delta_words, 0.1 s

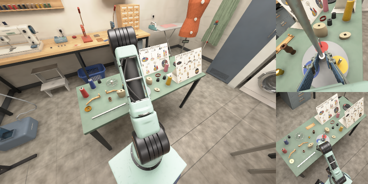R 29 654 637, 33 70 63, 89 -1 -46, 25. Base. Camera 704, 0 74 67, 100 0 0

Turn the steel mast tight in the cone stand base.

R right 2 away 1 tipaway 1 cw 9 close 24 B500500500
